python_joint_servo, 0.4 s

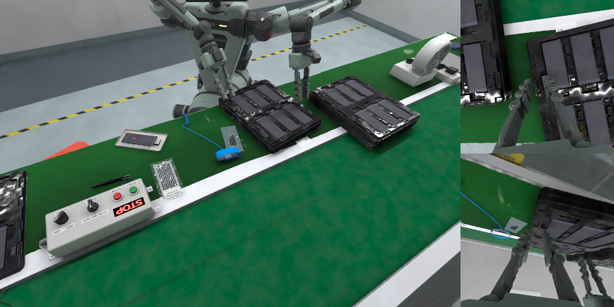R joints 136 9 -117 130 -121 35 94, 410 155 82, 43 55 -71, -79 62 0, 23. L joints 46 118 -33 140 95 -84 85, 331 436 85, 21 27 -94, 79 -62 0, 24. Torso joints 215. Camera 1167 370 631, -63 -16 -76, -28 96 2
right.servo_j([2.382, 0.158, -2.040, 2.263, -2.104, 0.606, 1.646])
right.gripper.move(0.023)
left.servo_j([0.805, 2.053, -0.573, 2.443, 1.653, -1.464, 1.481])
left.gripper.move(0.024)
torso.move(0.215)

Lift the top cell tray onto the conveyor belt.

right.servo_j([2.290, 0.214, -2.020, 2.319, -2.329, 0.701, 1.762])
left.servo_j([0.805, 2.053, -0.572, 2.443, 1.653, -1.465, 1.481])
